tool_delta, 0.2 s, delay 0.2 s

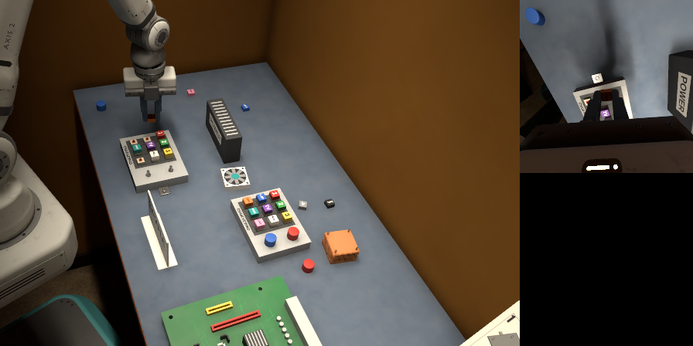R -163 796 942, 0 100 0, 97 0 23, 17. Camera 880, 8 71 70, 99 -12 0

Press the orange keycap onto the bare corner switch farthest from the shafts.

R466456513500499480483
